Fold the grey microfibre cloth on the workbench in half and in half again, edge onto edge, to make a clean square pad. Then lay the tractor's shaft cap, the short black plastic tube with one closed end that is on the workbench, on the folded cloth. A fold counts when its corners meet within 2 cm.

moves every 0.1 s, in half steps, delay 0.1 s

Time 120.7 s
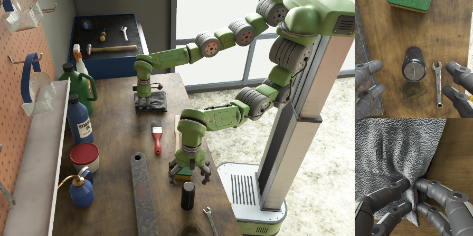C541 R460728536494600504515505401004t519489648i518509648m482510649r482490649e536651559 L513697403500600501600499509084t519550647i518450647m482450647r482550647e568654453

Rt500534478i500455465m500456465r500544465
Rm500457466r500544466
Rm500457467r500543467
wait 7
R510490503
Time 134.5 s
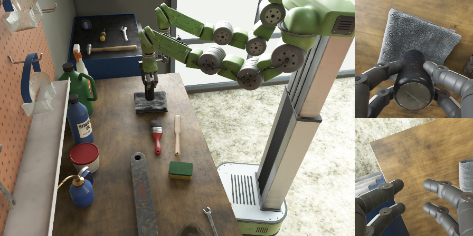C541 R483697602500600500493500400025t519479646i518520646m482520646r482480646e558652592 L467704549499600501540501408024t519519646i518479646m482477646r482523646e538648516

L504524498i501524490m501526490r501474489
L504512496i501524490m501526490r501474489
Li501524490m501526490r501474489
L502498498i501524490m501526490r501474489
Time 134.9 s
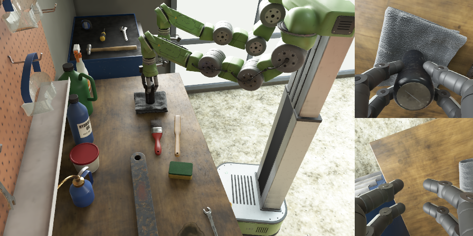C541 R483697602500600500493500400025t519479646i518520646m482520646r482480646e558652592 L468709549499600501540501408024t519519646i518479646m482477646r482523646e539651516

Li501524490m501526490r501474489
Li501524490m501526490r501474489
Lt499488495i501519493m501520493r501480493
Lt500496498i500507498m500507498r500493498
Lt500501500i500499500m500499500r500501500
Lt500501500m500499500r500501500
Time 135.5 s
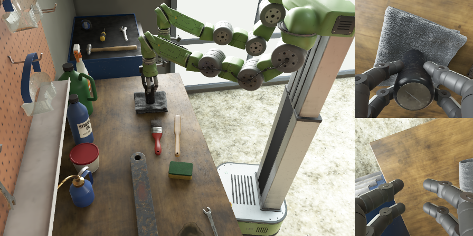C541 R483697602500600500493500400025t519479646i518520646m482520646r482480646e558652592 L468709549499600501540501408025t519520646i518479646m482477646r482524646e539651516

Lt500501500i500498500m500498500r500501500
Lt500502500i500498500m500498500r500502500
Lt500507500i500494500m500495500r500505500
Lt500514500i500488500m500488500r500513500
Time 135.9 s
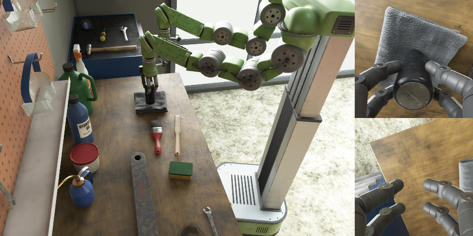C541 R483697602500600500493500400025t519479646i518520646m482520646r482480646e558652592 L468709549499600501540501408030t519523646i518476646m482474646r482526646e539651516

Lt500517500i500484500m500484500r500516500
Lt500517500i500482500m500483500r500517500
Lm500490500r500510500
Lm500495500
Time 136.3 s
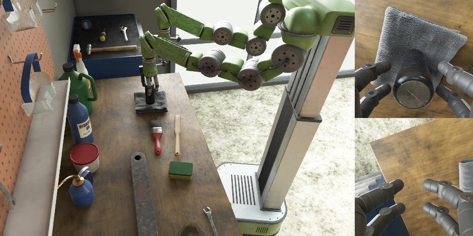C541 R483697602500600500493500400025t519479646i518520646m482520646r482480646e558652592 L468709549499600501540501408066t519541646i518459646m482457647r482542647e539651516

Li500497500r500502500
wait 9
L504496496
L504484498
L502470498
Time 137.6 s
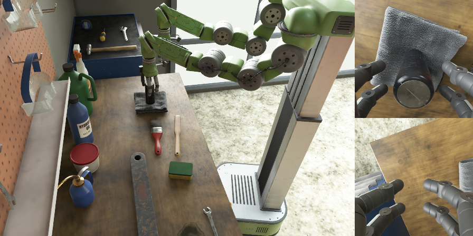C541 R483697602500600500493500400025t519479646i518520646m482520646r482480646e558652592 L468709549499600501540501408074t519545646i518455646m482455647r482545647e539651516

L502452498
L506438494e498472500
L525434486e511486493
L546440477
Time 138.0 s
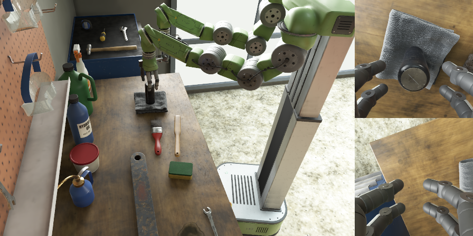C541 R483697602500600500493500400025t519479646i518520646m482520646r482480646e558652592 L468699549499600501540501408074t519545646i518455646m482455647r482545647e539646516

L558456472
L562470470
L552480474
L537488481
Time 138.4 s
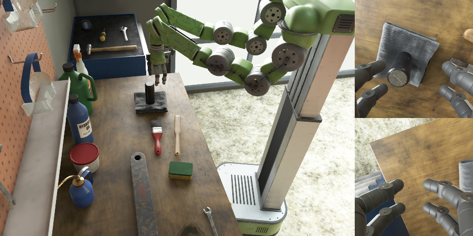C541 R483697602500600499493499400025t519479646i518520646m482520646r482480646e558652592 L479689544498600501540502408074t519545646i518455646m482455647r482545647e548647512

L521494489
hold
hold
hold
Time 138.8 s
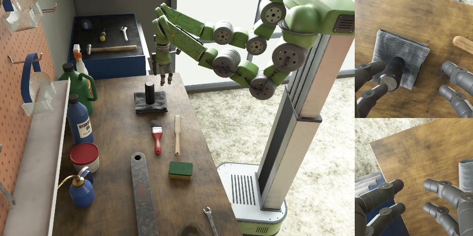C541 R483697602500600500493500400025t519479646i518520646m482520646r482480646e558652592 L484687542499600501540501408074t519545646i518455646m482455647r482545647e552646510

hold
hold
hold
hold
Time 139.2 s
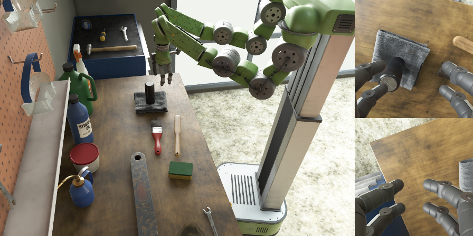C541 R483697602500600500493500400025t519479646i518520646m482520646r482480646e558652592 L484687542499600501540501408074t519545646i518455646m482455647r482545647e552646510

hold
hold
hold
hold
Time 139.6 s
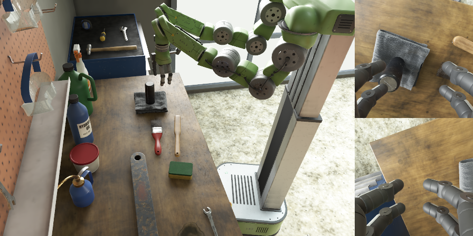C541 R483697602500600500493500400025t519479646i518520646m482520646r482480646e558652592 L483687542499600501540501408074t519545646i518455646m482455647r482545647e552646510

hold
hold
hold
hold
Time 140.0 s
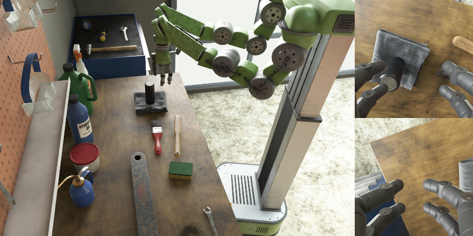C541 R483697602500600500493500400025t519479646i518520646m482520646r482480646e558652592 L484687542499600501540501408074t519545646i518455646m482455647r482545647e552646510

done
